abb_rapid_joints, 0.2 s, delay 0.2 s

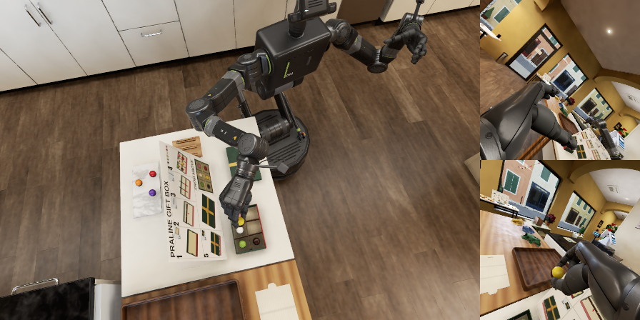R joints 115 63 -82 80 35 -80 74, 618 -563 1148, 46 -27 -84, 42 -77 48, 12, tips 15 27 125, 15 64 126, 6 45 64, -10 42 58, -22 41 52. L joints 36 45 30 133 98 -61 80, 358 225 1232, 9 -99 5, -96 -10 -25, 96, tips 15 12 123, 21 -106 124, 4 -106 125, -13 -107 122, -28 -104 102. Torso joints 208. Base. Camera 793 -619 1940, -40 17 -90, 46 89 -4
T_ROB_R: MoveAbsJ [114.7,63.0,-82.4,80.1,34.9,-79.6,73.5], vmax, fine, tool0;
T_ROB_R: g_MoveTo 12.4;
T_ROB_R: Set_thumb [14.9,27.3,124.9];
T_ROB_R: Set_index [14.9,64.5,125.9];
T_ROB_R: Set_middle [6.5,45.0,64.3];
T_ROB_R: Set_ring [-10.3,41.5,57.8];
T_ROB_R: Set_little [-21.6,41.4,52.3];
T_ROB_L: MoveAbsJ [35.7,45.0,30.0,133.2,98.3,-61.1,80.0], vmax, fine, tool0;
T_ROB_L: g_MoveTo 96.0;
T_ROB_L: Set_thumb [15.0,12.0,123.1];
T_ROB_L: Set_index [21.1,-105.7,124.2];
T_ROB_L: Set_middle [4.0,-106.2,125.3];
T_ROB_L: Set_ring [-12.6,-106.9,121.5];
T_ROB_L: Set_little [-28.1,-104.4,102.2];
Set_torso [208.1];
Set_base [0.0,0.0,0.0];

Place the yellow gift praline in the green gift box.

T_ROB_R: MoveAbsJ [104.5,65.2,-84.5,88.1,34.7,-81.8,87.6], vmax, fine, tool0;
T_ROB_R: g_MoveTo 0.0;
T_ROB_R: Set_thumb [16.1,37.3,121.9];
T_ROB_R: Set_index [17.0,54.9,123.1];
T_ROB_R: Set_middle [6.4,45.0,64.2];
T_ROB_R: Set_ring [-9.6,41.0,58.4];
T_ROB_R: Set_little [-21.2,41.5,52.2];
T_ROB_L: MoveAbsJ [35.1,44.4,30.0,133.2,98.2,-61.2,79.5], vmax, fine, tool0;
Set_torso [210.6];
